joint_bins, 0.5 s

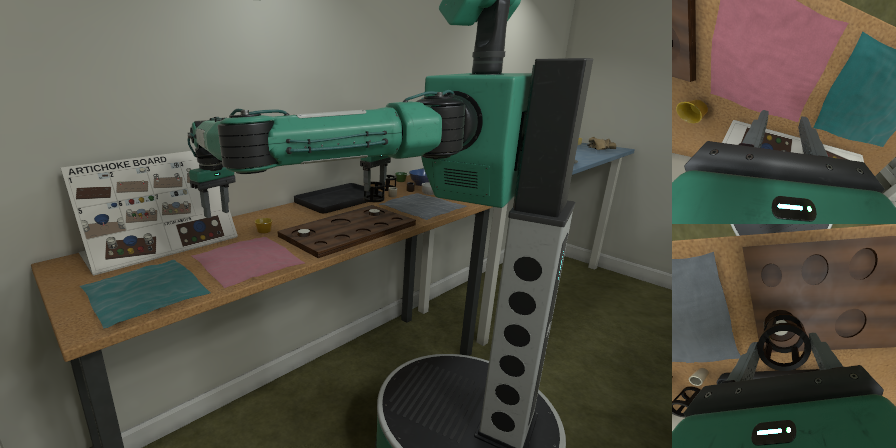R joints 83 42 -93 126 81 -87 95, 435 -136 125, 0 -1 -100, 16 99 -1, 72. L joints 88 57 -93 88 89 -85 23, 636 396 145, 0 0 -100, 15 99 0, 46. Torso joints 632. Base. Camera -270 1142 523, 53 -77 -35, -83 -56 -1

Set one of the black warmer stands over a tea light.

130 70 128 83 132 127 110 154 128 128 128 128 128 128 128 106 127 128 128 128
